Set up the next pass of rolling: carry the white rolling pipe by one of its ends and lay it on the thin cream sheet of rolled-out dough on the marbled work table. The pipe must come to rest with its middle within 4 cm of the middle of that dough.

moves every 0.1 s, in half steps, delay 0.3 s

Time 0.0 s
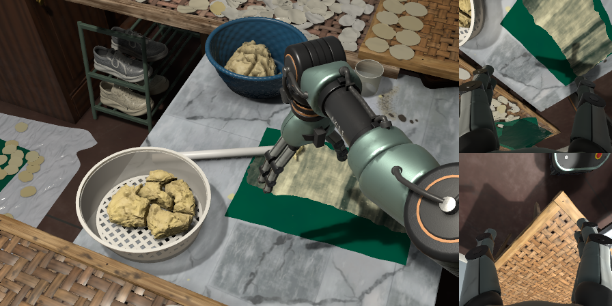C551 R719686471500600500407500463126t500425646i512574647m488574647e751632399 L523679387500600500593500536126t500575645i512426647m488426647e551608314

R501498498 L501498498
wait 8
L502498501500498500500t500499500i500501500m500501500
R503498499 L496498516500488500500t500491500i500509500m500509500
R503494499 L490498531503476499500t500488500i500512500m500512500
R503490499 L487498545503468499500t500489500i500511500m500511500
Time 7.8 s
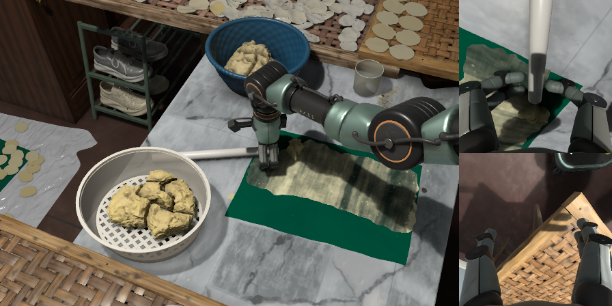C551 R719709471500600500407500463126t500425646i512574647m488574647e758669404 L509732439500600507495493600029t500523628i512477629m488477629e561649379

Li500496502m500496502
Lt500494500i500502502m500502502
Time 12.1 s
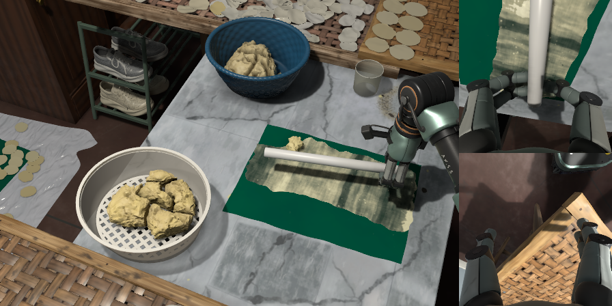C551 R719709471500600500407500463126t500425646i512574647m488574647e757669404 L571719412491600502522500597013t500515627i512485630m488485628e603681339

L499526497
L500512500
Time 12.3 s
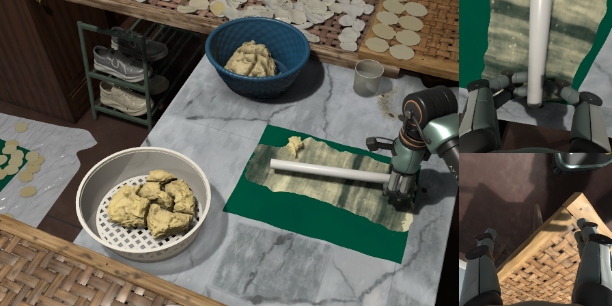C551 R719709471500600500407500463126t500425646i512574647m488574647e757669404 L575727411491600502523500597013t500515627i512485630m488485628e608682336

hold
hold
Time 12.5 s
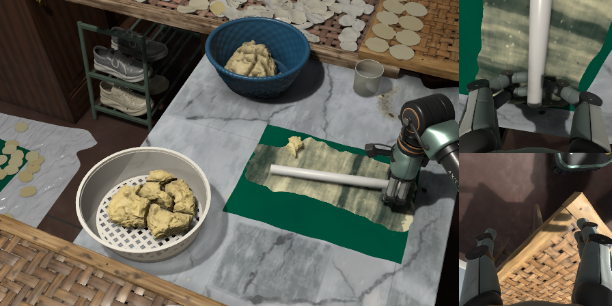C551 R719709471500600500407500463126t500425646i512574647m488574647e757669404 L575731410491600501523501597013t500515627i512485630m488485628e608682336

hold
Lt500485491i500514492m500513494
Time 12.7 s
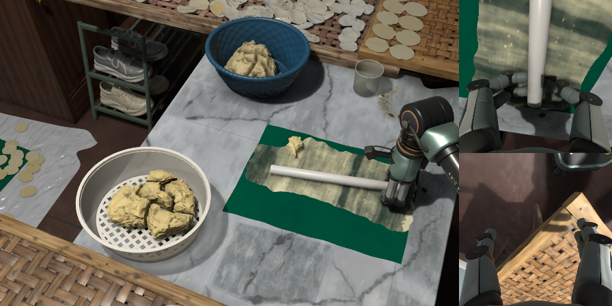C551 R719709471500600500407500463126t500425646i512574647m488574647e757669404 L575732410491600502522500597013t500515627i512485630m488485628e608682335

Lt500494496i500505496m500505498
Lt500505502i500495500m500495502
Lt500509503i500492501m500491502
Lt500510503i500491501m500491502
Lt500507501m500491501
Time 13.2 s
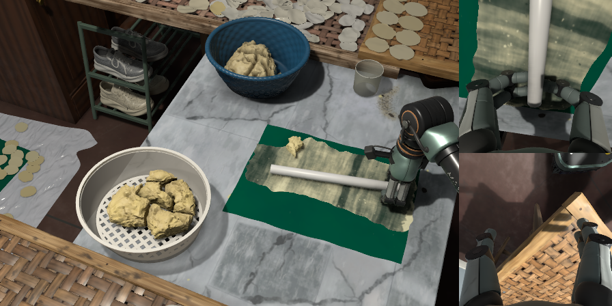C551 R719709471500600500407500463126t500425646i512574647m488574647e757669404 L575732410491600502522500597014t500516628i512485630m488485629e608682335

Lt500506500i500497500m500493501
Lm500494501
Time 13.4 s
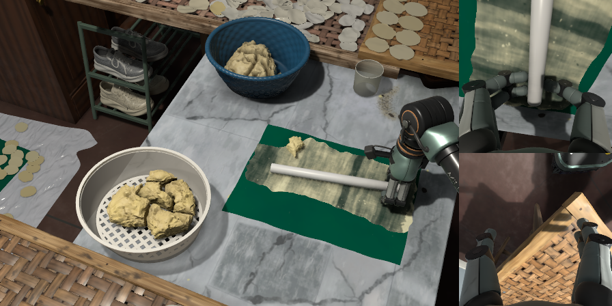C551 R719709471500600500407500463126t500425646i512574647m488574647e757669404 L575732411491600502522500597023t500521629i512480630m488481630e608682336

hold
Lt500499500i500501500
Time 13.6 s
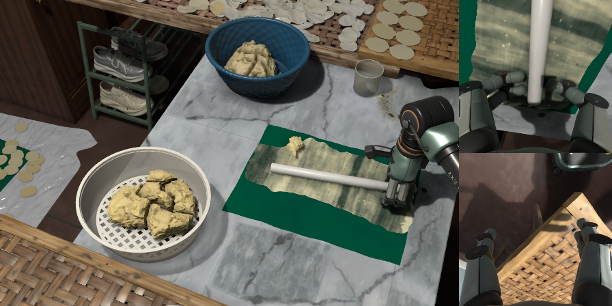C551 R719709471500600500407500463126t500425646i512574647m488574647e757669404 L575732411491600502522500597031t500525630i512476631m488477630e608682336

Lt500498500m500498502
Lt500497500m500498501
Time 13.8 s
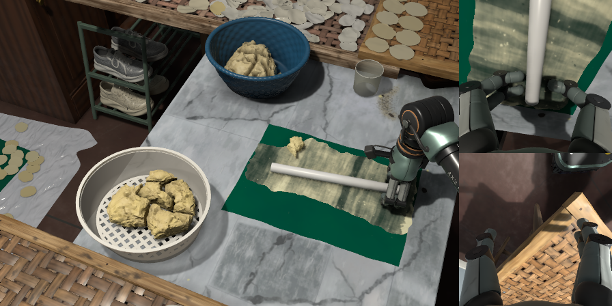C551 R719709471500600500407500463126t500425646i512574647m488574647e757669404 L575732411491600502522500597034t500527629i512476631m488475630e608682336

Lt500494499i500503499m500502500
Lt500492497i500506498m500506499
Lt500491496i500507497m500507498
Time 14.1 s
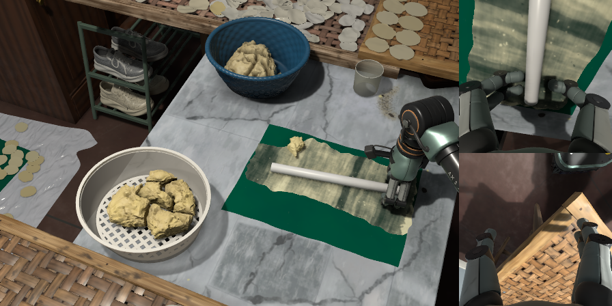C551 R719709471500600500407500463126t500425646i512574647m488574647e757669404 L575732411491600502522500597034t500526629i512476631m488474630e608682336

L499490497t500512502i500488502m500490503
L499472497t500518509i500478514m500476515
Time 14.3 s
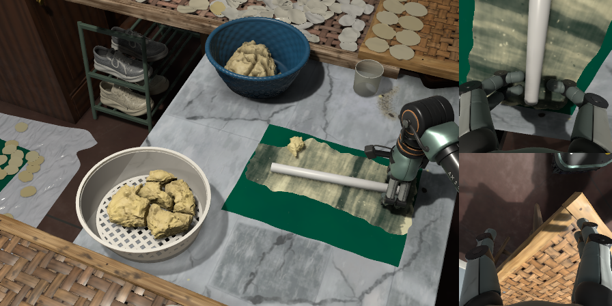C551 R719709471500600500407500463126t500425646i512574647m488574647e757669404 L575732411491600502522500597033t500525629i512477631m488474630e608682336

L494446494t500525516i500475516m500477516
L485422490t500516514i500485512m500487511
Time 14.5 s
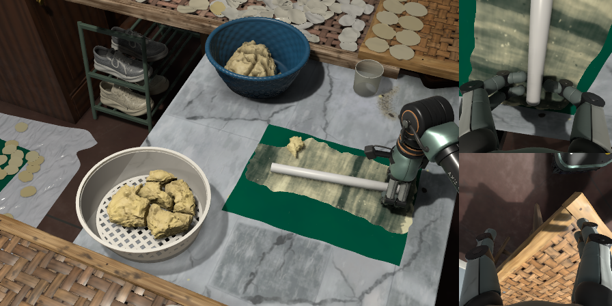C551 R719709471500600500407500463126t500425646i512574647m488574647e757669404 L575732410491600502522501597025t500520628i512480630m488477629e608682336

L469414481t500509508
L454424471t500502503i500500501m500501501
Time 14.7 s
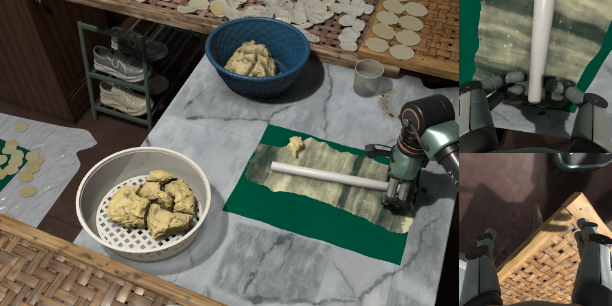C551 R719709471500600500407500463126t500425646i512574647m488574647e757669404 L575730410491600502522500597040t500528631i512472634m488470634e608682335

L452442467
L458464473
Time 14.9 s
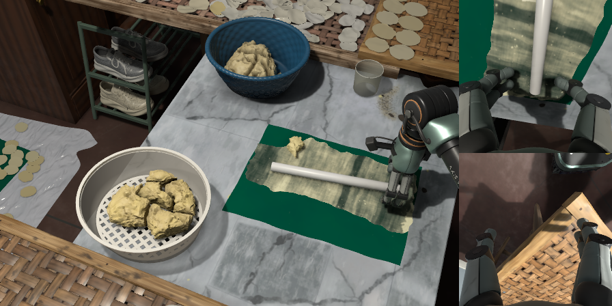C551 R719709471500600500407500463126t500425646i512574647m488574647e757669404 L574725410491600502522500597064t500539639i512459643m488457643e605682335

L473482483t500500499
L489494492
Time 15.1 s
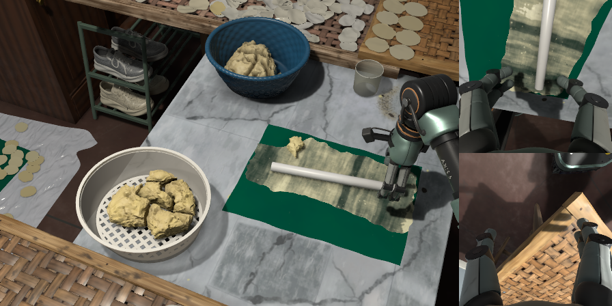C551 R719709471500600500407500463126t500425646i512574647m488574647e757669404 L569715407491600502522500597071t500544644i512456645m488456645e597681333

hold
hold
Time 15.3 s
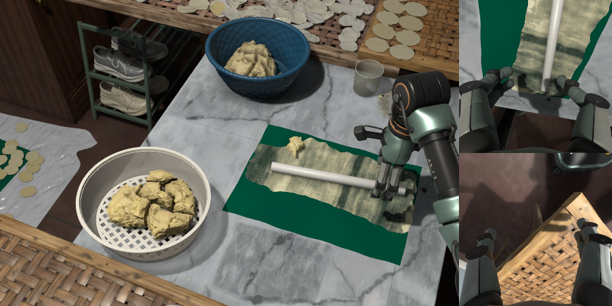C551 R719709471500600500407500463126t500425646i512574647m488574647e757669404 L565710404491600502523500597070t500544644i512457645m488457645e588678330

hold
hold
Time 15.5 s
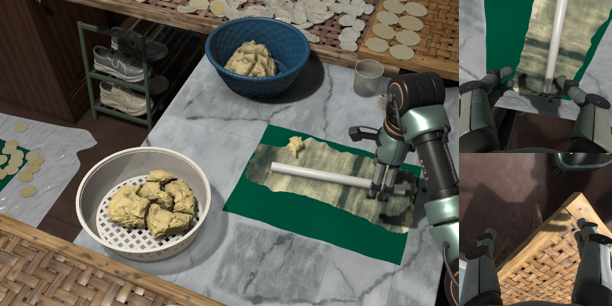C551 R719709471500600500407500463126t500425646i512574647m488574647e757669404 L563710403491600502522500597070t500544644i512457645m488457645e585677329

hold
hold
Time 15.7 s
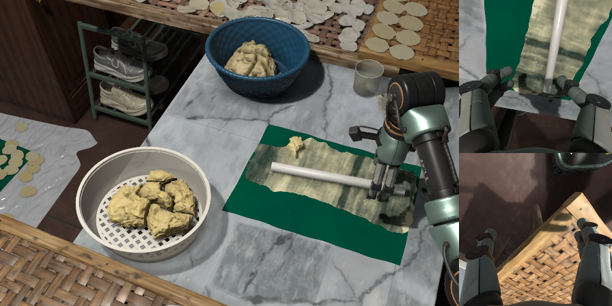C551 R719709471500600500407500463126t500425646i512574647m488574647e757669404 L563710403491600502522500597070t500544644i512457645m488457645e585677329

hold
hold
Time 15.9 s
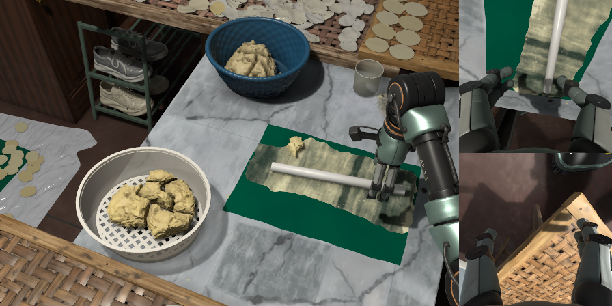C551 R719709471500600500407500463126t500425646i512574647m488574647e757669404 L563710403491600502522500597070t500544644i512457645m488457645e585677329

hold
hold
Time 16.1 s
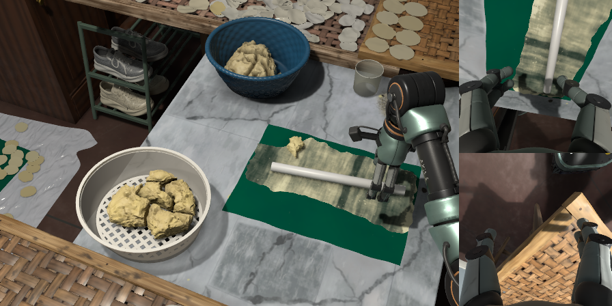C551 R719709471500600500407500463126t500425646i512574647m488574647e757669404 L563710403491600502522500597070t500544644i512457645m488457645e585677329

hold
hold
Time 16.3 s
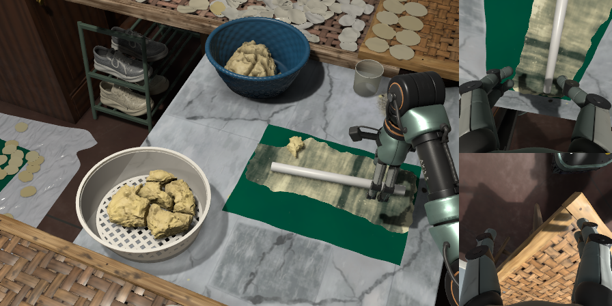C551 R719709471500600500407500463126t500425646i512574647m488574647e757669404 L563710403491600502522500597070t500544644i512457645m488457645e585677329

done
